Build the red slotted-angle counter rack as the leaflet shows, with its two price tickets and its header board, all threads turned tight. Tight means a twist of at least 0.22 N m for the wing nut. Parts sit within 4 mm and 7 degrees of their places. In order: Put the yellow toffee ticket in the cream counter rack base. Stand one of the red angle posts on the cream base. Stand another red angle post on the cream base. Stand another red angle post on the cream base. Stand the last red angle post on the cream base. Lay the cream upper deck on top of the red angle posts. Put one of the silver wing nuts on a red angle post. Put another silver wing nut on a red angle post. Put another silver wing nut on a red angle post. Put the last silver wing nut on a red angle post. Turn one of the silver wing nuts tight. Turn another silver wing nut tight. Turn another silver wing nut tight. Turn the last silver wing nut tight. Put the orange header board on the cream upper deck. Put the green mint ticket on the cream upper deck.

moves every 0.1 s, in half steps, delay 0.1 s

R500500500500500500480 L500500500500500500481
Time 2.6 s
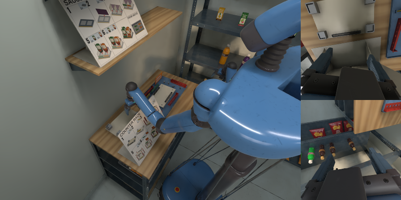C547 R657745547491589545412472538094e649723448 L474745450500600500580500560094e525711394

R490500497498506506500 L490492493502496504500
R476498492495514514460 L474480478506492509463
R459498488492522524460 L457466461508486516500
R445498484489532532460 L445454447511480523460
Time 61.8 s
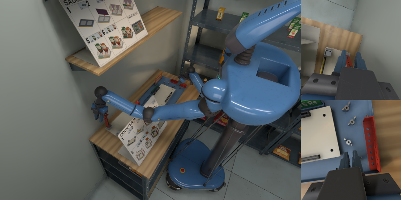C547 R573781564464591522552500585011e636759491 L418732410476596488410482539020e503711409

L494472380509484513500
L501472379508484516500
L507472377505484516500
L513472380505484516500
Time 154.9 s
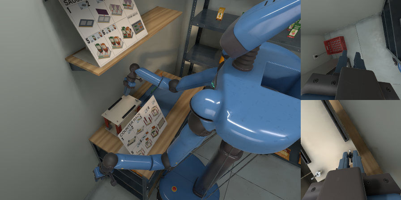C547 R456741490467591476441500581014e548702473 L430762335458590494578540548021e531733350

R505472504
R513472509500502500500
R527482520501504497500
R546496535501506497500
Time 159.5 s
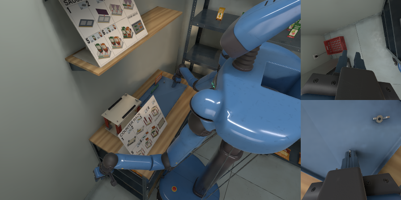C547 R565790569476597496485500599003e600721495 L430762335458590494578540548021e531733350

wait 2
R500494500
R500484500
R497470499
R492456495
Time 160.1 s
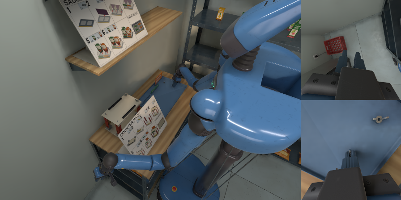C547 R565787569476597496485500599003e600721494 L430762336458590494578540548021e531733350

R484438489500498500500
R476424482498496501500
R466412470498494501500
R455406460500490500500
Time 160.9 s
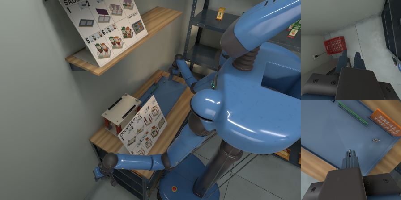C547 R545754555477597494474500596003e592722490 L430762335458590494578540548021e531733350

R389466453500484500500
R388468448500484500500
R391470442500484500500
R394470435500484500500
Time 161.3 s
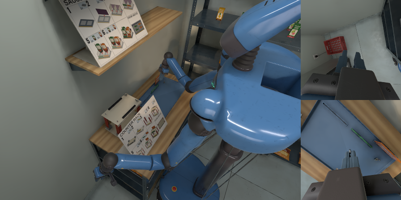C547 R520748543479597491462500592003e579718489 L430762336458590494578540548021e531733350

R398468430498484501500
R403470424498484501500
R407470419501484502500
R411470414501486502500
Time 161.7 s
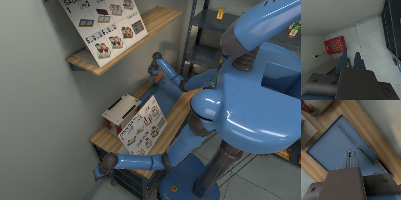C547 R498741527480597489451500587003e567713485 L430762336458590494578540548021e531733350

R415468409498486501500
R420468406498484501500
R427468402500484500500
R431468397500486500500
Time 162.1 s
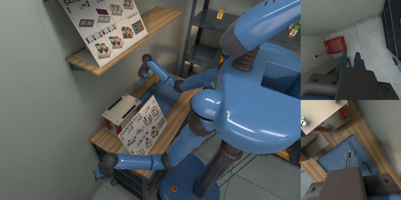C547 R483735509481597487442500582003e556708478 L430762335458590494578540548021e531733350

R436468394498486501500
R441468390498486501500
R447468389500486500500
R453468387500486500500
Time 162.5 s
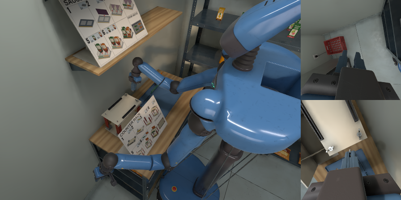C547 R469728485483597485434500575003e547703468 L430762335458590494578540548021e531733350

R458468384498486501500
R462466382498486501500
R469470382498486501500
R473476384498486501500
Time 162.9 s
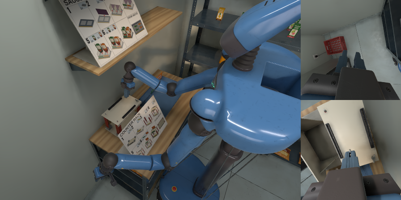C547 R459721456485597482425500567003e540697456 L430762335458590494578540548021e531733350

R470492391498486501500
R465514401498488501500
R464542418498490501500
R463564436501490502500
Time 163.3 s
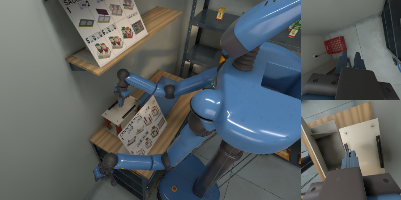C547 R453722436486597480420501560003e536692446 L430762335458590494578540548021e531733350

R471570455501492502500
R482564471
R491548487499498503500
R497530495
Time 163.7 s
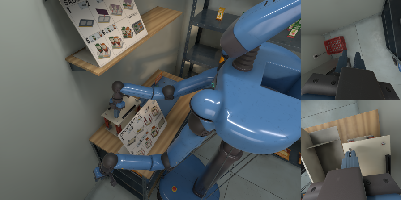C547 R447736427487597480417500556003e534690442 L430762335458590494578540548021e531733350

R500514500
hold
R500500500
hold
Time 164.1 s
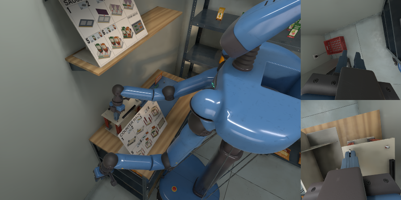C547 R447739426486597480417500556003e535690442 L430762335458590494578540548021e531733350

hold
R503500501
R507502500
R507506500
R503508501
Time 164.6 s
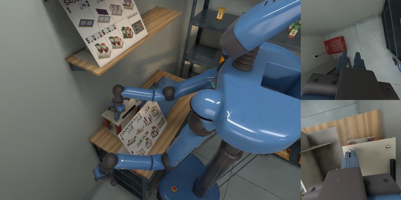C547 R448740426486597480417500556003e535692442 L430762335458590494578540548021e531733350

R500510500
R500510500
R500508500
R500508500
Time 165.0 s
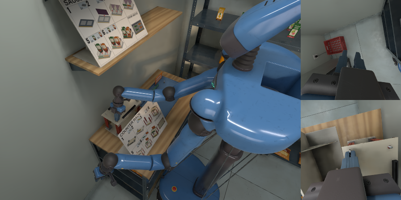C547 R448742426486597480417500556003e535692442 L430762335458590494578540548021e531733350

R500508500
R503508501
R502508499
R500500500
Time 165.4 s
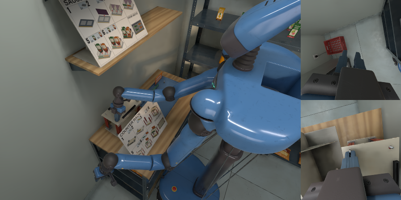C547 R448743426486597480417499556003e535692442 L430761335458590494578540548021e531733350

hold
hold
hold
hold
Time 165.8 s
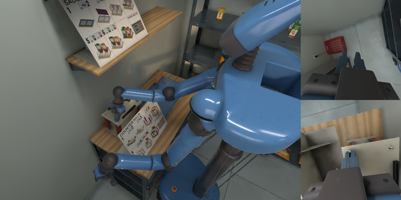C547 R448743426486597480417500556003e535692442 L430762335458590494578540548021e531733350

hold
R500500500500500500511
hold
hold
hold
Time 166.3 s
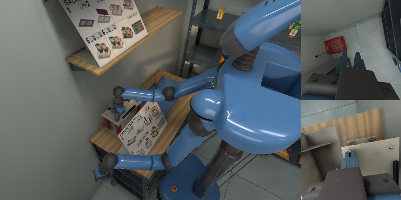C547 R448743426487597480417500556007e535692442 L430762335458590494578540548021e531733350

hold
R502498499498500501500
hold
R501500502
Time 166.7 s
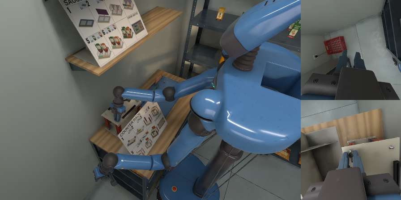C547 R448743426486597480417500556014e536692442 L430762335458590494578540548021e531733350

hold
hold
hold
R500490500
R500478500
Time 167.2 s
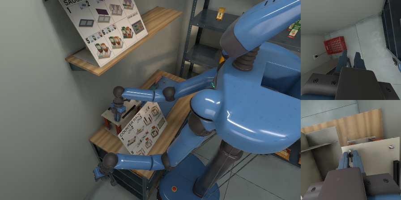C547 R448742427486597480417500556014e536692442 L430762335458590494578540548021e531733350

R502470503500502500500
R507468510502504499500
R515472526502512499500
R524476544503520501500
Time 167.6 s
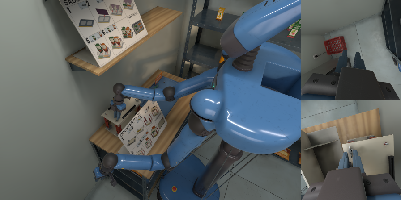C547 R449736429485597481420499559014e536693443 L430762335458590494578540548021e531733350

R536486567503530501500
R549494587503538501500
R558498601504544502500
R562500607506548501500
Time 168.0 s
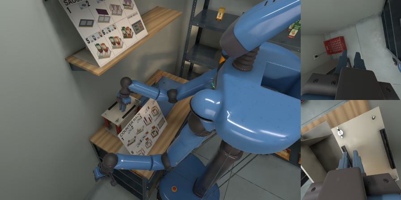C547 R459734447480597488439497579014e545706449 L430762335458590494578540548021e531733350

R563502609506550501500
R565502608504552502503
R566500610504552502500
R564500611505552504500
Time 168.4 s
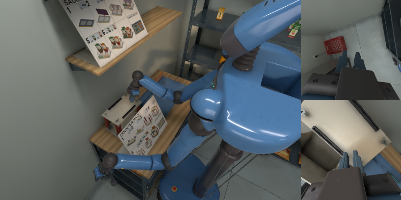C547 R473734471475597500473493596014e556715457 L430762335458590494578540548021e531733350

R564500611503554505500
R564502611503554505500
R566504610503552505500
R564510606503552505500
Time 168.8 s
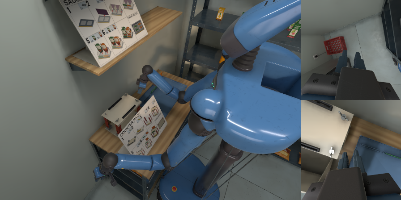C547 R489734498474595514518491598017e566721464 L430762335458590494578540548021e531733350

R563520605503552505500
R562530603503550505500
R561540601504548507500
R560548600504546507500
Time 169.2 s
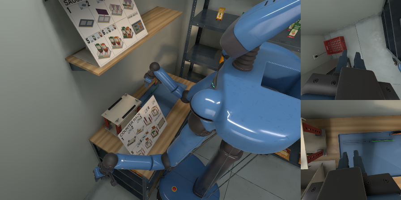C547 R503742521476594526554491584017e575725468 L430762335458590494578540548021e531733350

R560552597504546507500
R560554597505544508500
R560554597507542507500
R560554597507542507500
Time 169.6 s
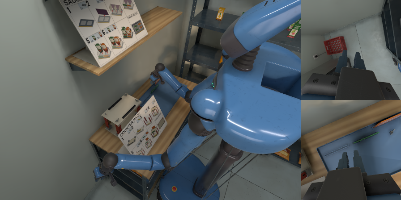C547 R514752539481592534576492564017e583727471 L430762335458590494578540548021e531733350

R560554597507542507500
R560554597507540507500
R560552597510540508500
R558552598510538508500
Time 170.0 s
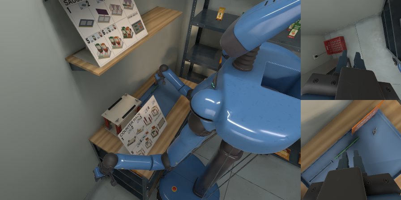C547 R528764561488589544593494537017e587727476 L430762335458590494578540548021e531733350

R559554595507536507500
R556554590507534507500
R549550576507528507500
R538544559506520506500
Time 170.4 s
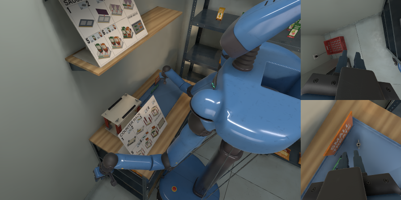C547 R540776580495586550599498512017e587724484 L430762336458590494578540548021e531733350

R524534537505514504500
R513524520504508502500
R504514507
hold
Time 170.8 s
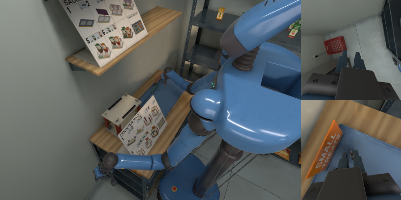C547 R544782586497585553600500505017e587722488 L430762335458590494578540548021e531733350

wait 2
R500500500
R500504500
R500512500
R498520501500502500500
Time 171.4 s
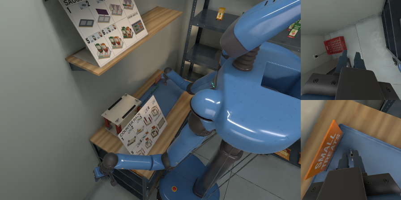C547 R544783586497585553600500506017e587722488 L430762335458590494578540548021e531733350

R498526501
R500524500
R502520499
R500514500
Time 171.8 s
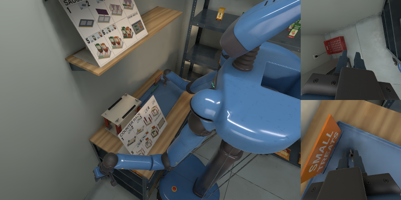C547 R543789586498585553600500505017e586721489 L430762336458590494578540548021e531733350

hold
hold
R502498499500500500483
hold
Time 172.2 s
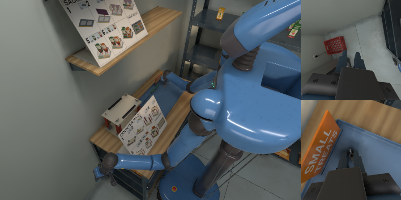C547 R543789586498585553600500505017e586720489 L430762335458590494578540548021e531733350

R500500500
hold
hold
hold
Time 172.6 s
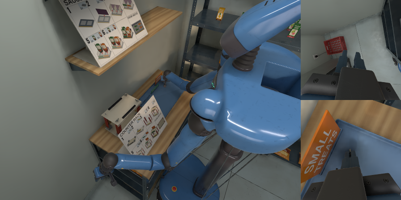C547 R543789586498585553600500505003e586720489 L430762335458590494578540548021e531733350

hold
hold
R500492500
R500482500
R498474497500498500500
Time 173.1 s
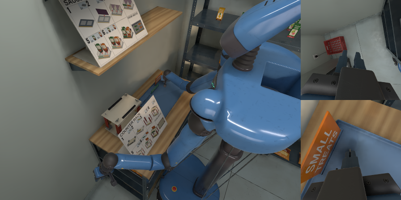C547 R543788586498585553600500505003e586721489 L430762336458590494578540548021e531733350

R493466490
R481454479500494500500
R468444468500490500500
R454438451500486500500
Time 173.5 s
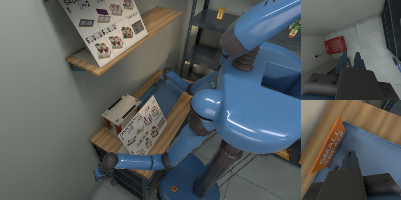C547 R539778582495585553600500509003e587723485 L430762336458590494578540548021e531733350

R443430437500484500500
R439428428499480498500
R437426424499478498500
R434428424500478500500
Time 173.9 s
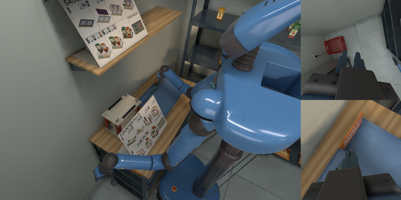C547 R526762566488585551597499524003e586726477 L430762335458590494578540548021e531733350

R434430424498478501500
R432436420497476499500
R428442418497474499500
R426452415500474500500
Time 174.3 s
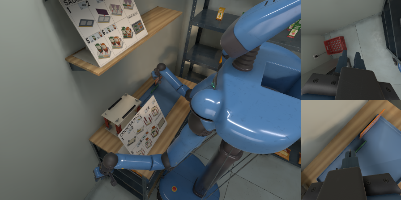C547 R511748549479585548591500541003e581726473 L430762335458590494578540548021e531733350

R424458411500474500500
R421464408498472501500
R421466408498472501500
R421468408500472500500
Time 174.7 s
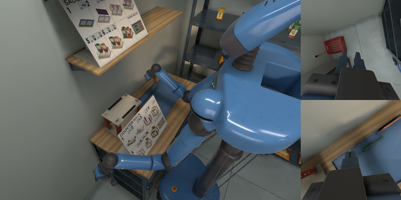C547 R494740529469585542581500559003e575725468 L430762335458590494578540548021e531733350

R420468406500472500500
R420468406498474501500
R421470408498474501500
R423468407500472500500
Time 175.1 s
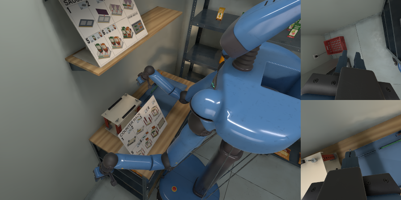C547 R477733508462585535568500574003e566721463 L430762335458590494578540548021e531733350

R423468407500472500500
R423468407498472501500
R422472405498472501500
R422480405500472500500
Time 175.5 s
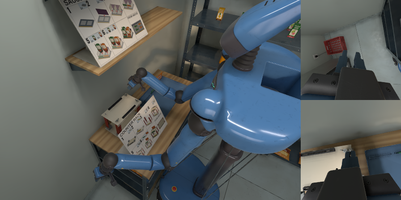C547 R460726488455586526550500586003e555714458 L430762335458590494578540548021e531733350

R422490405501470502500
R422502405501470502500
R422514405501472502500
R423522407501472502500
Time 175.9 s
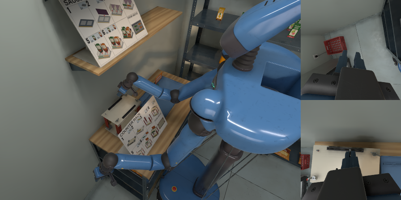C547 R442727467451585517531499595003e546706451 L430762335458590494578540548021e531733350

R426524407498472501500
R434526416498474501500
R444528429499478503500
R460528445499486503500
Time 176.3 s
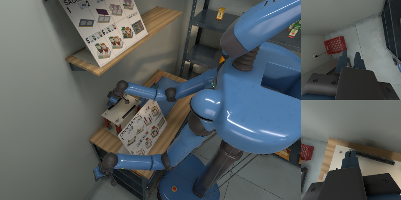C547 R428733448448585507512499599003e537695445 L430762335458590494578540548021e531733350

R473526462498490501500
R486524483
R497520495
hold
